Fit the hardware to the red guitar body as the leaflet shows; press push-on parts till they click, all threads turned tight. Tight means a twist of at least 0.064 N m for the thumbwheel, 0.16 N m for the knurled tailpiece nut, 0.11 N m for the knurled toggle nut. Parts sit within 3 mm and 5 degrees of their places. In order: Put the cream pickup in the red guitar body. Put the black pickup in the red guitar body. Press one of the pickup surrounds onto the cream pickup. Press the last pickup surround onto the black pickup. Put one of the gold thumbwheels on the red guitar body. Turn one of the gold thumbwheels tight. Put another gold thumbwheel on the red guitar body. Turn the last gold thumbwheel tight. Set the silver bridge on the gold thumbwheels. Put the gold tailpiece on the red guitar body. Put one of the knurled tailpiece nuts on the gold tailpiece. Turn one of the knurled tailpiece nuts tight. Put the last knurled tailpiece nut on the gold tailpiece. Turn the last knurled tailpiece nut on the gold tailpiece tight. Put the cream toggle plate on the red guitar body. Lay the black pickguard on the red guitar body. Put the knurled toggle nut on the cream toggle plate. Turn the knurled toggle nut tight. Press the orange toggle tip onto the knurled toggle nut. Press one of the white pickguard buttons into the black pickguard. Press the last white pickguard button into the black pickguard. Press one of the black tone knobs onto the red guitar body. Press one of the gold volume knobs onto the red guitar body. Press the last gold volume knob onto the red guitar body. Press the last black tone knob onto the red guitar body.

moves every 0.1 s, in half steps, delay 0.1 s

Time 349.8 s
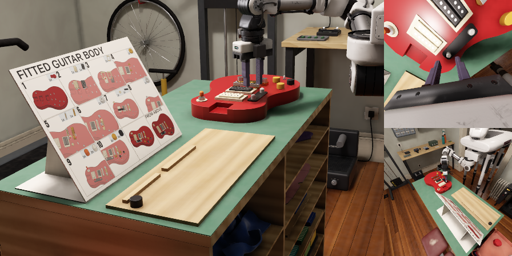C519 R539592600500600500587500549035e619543641

R450502397e388506500
R450504397e384502491
R450504397e381508484
R452504398e380510474
R452506398e386502461
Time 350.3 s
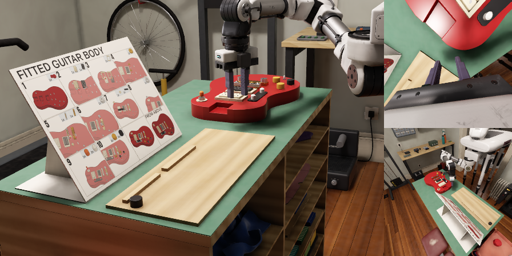C519 R527593575500600500587500549035e595543639

R449506399e386504452
R450506397e387514448
R450508397e395508439
R452508398500500500500e407496430
R452508398
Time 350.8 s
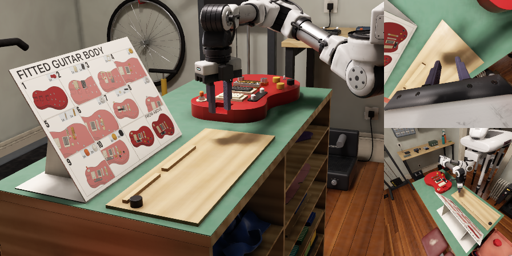C519 R512594546500600500587500549035e560544622

R449508399
R449508399e425502415
R450508397e422530413
R450510397e428534410
R449512399e440522405
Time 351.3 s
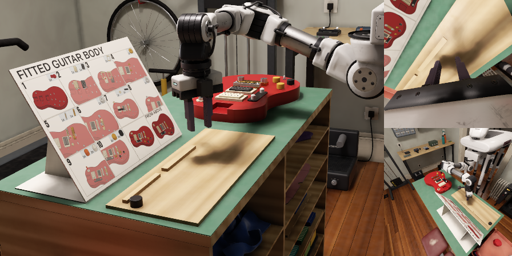C519 R500596521500600500587500549035e543546604

R451510400e452508401
R451510400e459510398
R449510399e465514395
R449512399
R449514399
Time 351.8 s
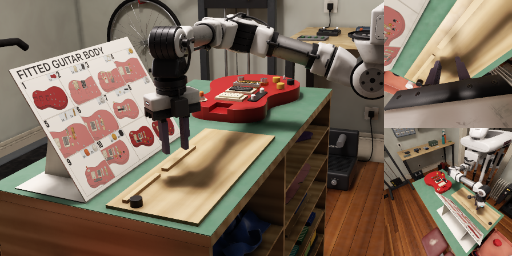C519 R486599491501600500587500549035e528551571

R449514399
R448516401501500503500
R451516407
R455516417
R466516437
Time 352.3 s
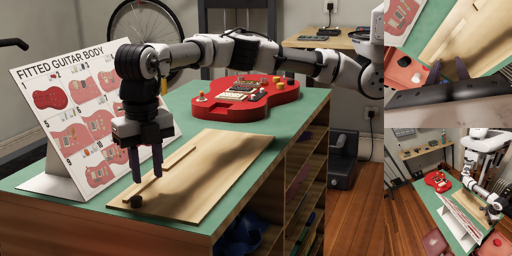C519 R475602468500600500587500549035e527555543

R478516459
R487510483
hold
R497500501499500502500
hold
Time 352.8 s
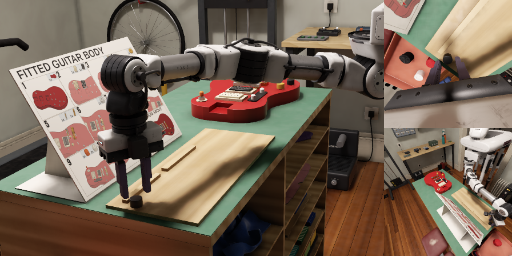C519 R471605460500600500587500549035e530559527

R500502500
R497512501
R497522501
R499524502
R499520502
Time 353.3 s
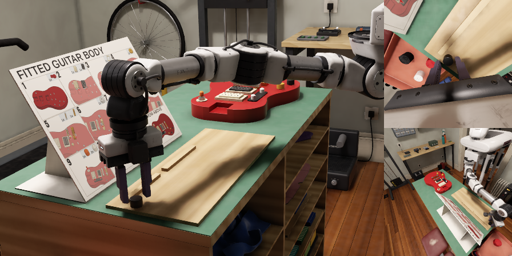C519 R470608460499600499587501549035e530560528

hold
hold
R501500498500500500480
hold
hold
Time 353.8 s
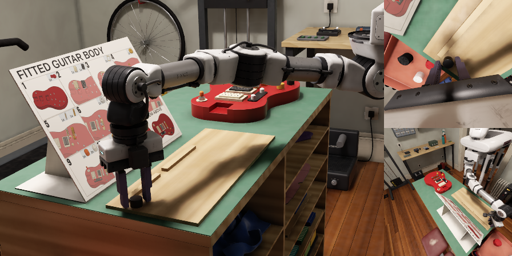C519 R470610460499600499587501549035e529561529

hold
hold
hold
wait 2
R503480507
R509460517
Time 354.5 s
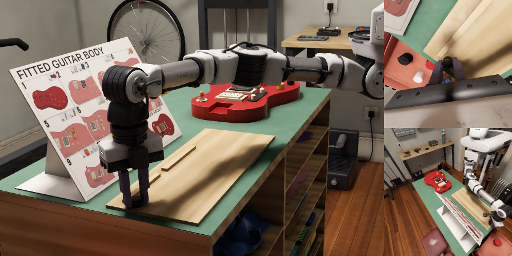C519 R471609461499600499587501549024e529561529

R521454546
R536462576
R547470596e488458635
R551476601
R554480600
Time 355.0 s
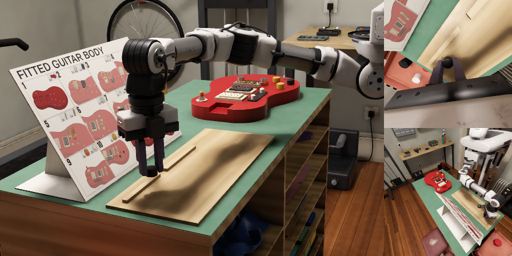C519 R479600477498600499587502549024e527553550

R553484602
R552486604
R552486604
R553488602499500497500
R553490602
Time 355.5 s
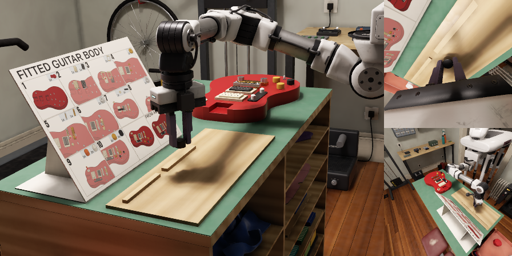C519 R492596504498600500587502549024e532546582

R552490604e549496600
R552490604
R552492604
R552494604
R550494603
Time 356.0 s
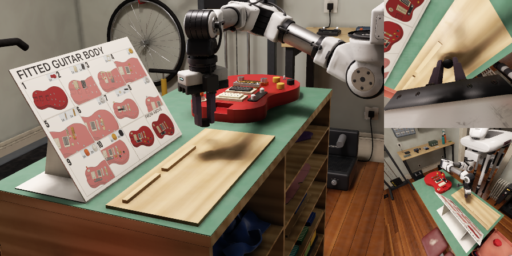C519 R508594534499600500587501549024e551544613

R551494601e579514583
R553494602e583520578
R552496604e591520574
R552496604e595520567
R552496604e599526560
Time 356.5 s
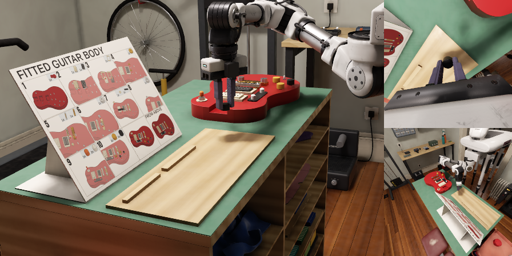C519 R520593558499600500587501549024e569547630

R552496604e603528553
R552498604e609526545
R550498603e621500531
R550498603e622500522
R552498604e621498512
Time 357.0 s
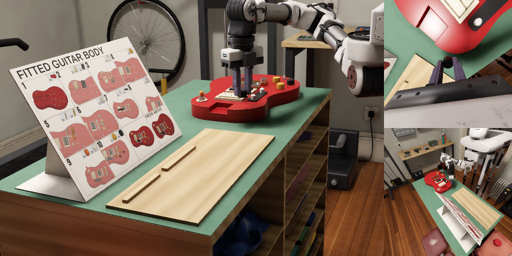C519 R534593585499600500587501549024e598552643

R552500604e620496502
R551500601e611502497
R551500601e606496487
R550500603e599500483
R553500602e592494476
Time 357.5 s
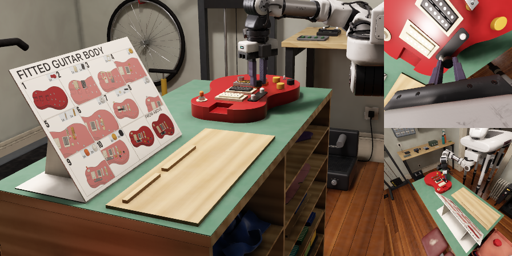C519 R548592612500600500587500549024e628552643

R551502601e581494474
R550504603e570502477
R550506603e558512481
R551506601e552494475
R551506601e545490476
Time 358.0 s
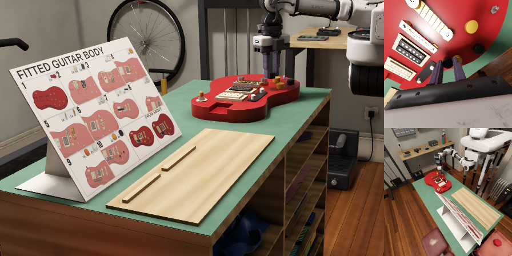C519 R561593639500600500587500549024e649553637

R551506601
R547510596
R542512586
R532514564
R520516540
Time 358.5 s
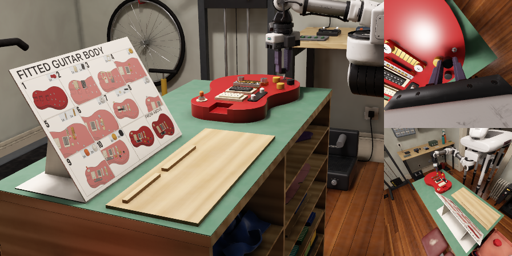C519 R574595664500600500587500549024e657555633

R509512520
R501504505
hold
hold
hold
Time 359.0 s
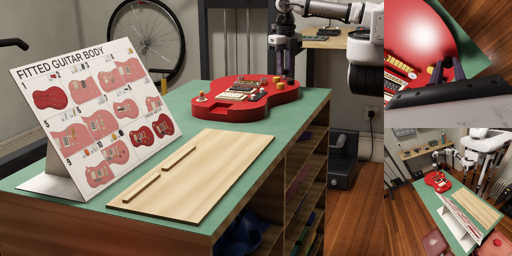C519 R576597667500600501587500549024e658556633

R499502502
R499506502
R499508502
R500508500
R500506500
R500506500
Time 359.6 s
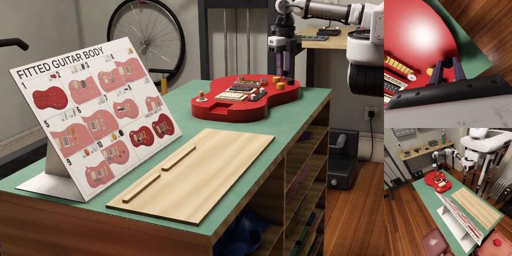C519 R576599668500600501587500549024e658557634

hold
hold
hold
R498504499
R498510499
R498514499
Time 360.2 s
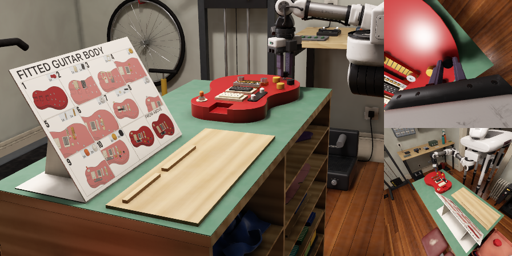C519 R576600668500600501587499549024e658558634

R500516500
R500514500
R498516499
hold
hold
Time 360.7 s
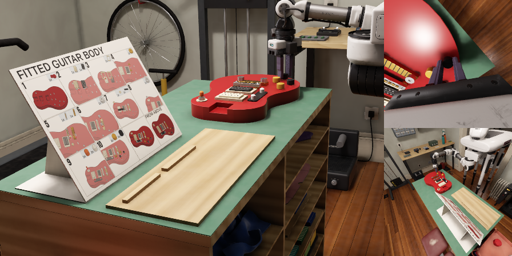C519 R576601668500600501587499549024e658558634

R498514499
hold
hold
R498508499
R498504499499500502510
R498504499499500502507
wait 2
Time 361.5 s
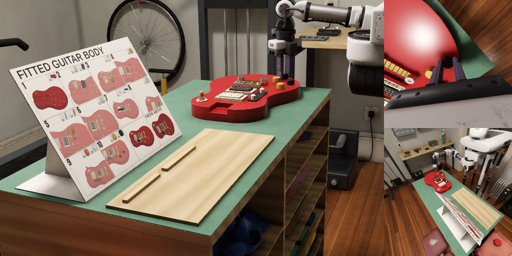C519 R576601668500600501587499549026e658558633

R498502499
hold
R500496500
R500486500
R500472500
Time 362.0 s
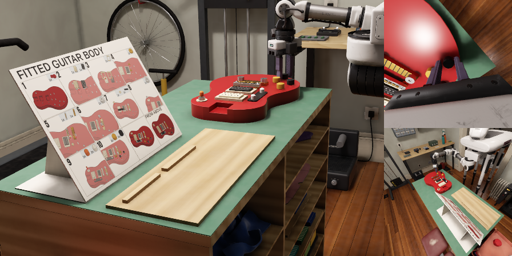C519 R576601668499600501587500549031e658558633

R500452500
R502436501500500500539
R500424500
R500418500
R500424500
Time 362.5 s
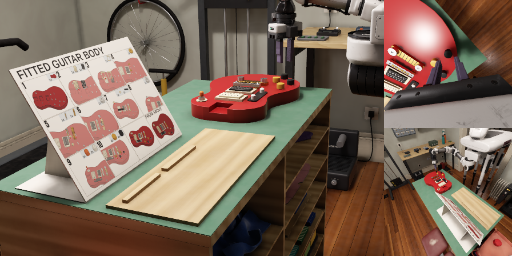C519 R576583667499600501587500549035e656549632

R500436500
R500454500
R500470500
R502486501
R500496500
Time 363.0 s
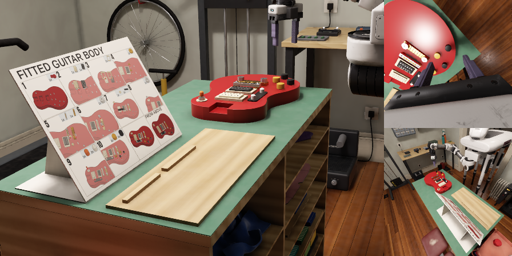C519 R576572667499600501587500549070e654544631

hold
hold
hold
hold
hold
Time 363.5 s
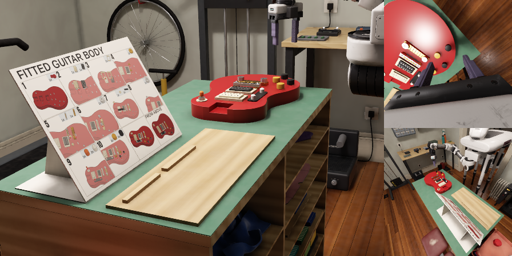C519 R576572667499600501587500549070e654544631

hold
hold
hold
hold
hold
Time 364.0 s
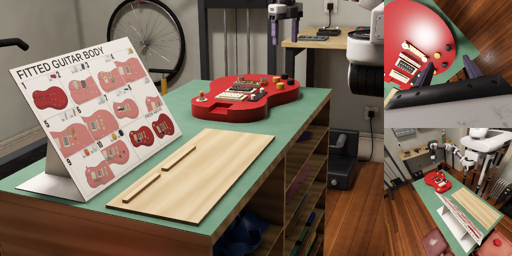C519 R576572667499600501587500549070e654544631

done
